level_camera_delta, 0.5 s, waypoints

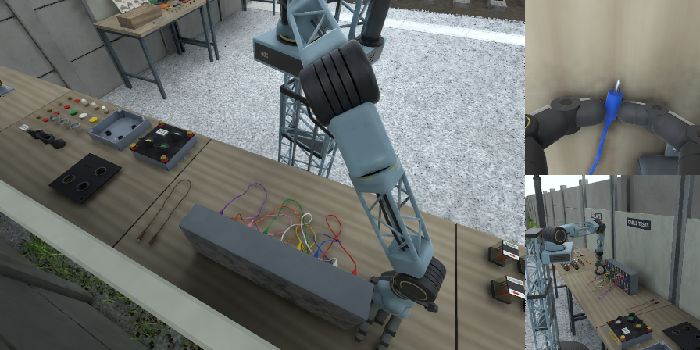R 342 852 154, 0 100 -1, -48 -1 -88, 9, tips 0 -18 157, 30 123 158, 0 14 159, -30 124 157. Camera 855, -2 78 62, 100 3 0

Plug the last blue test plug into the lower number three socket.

R500491500500500500491t500516491i500486511m500477486r500486511
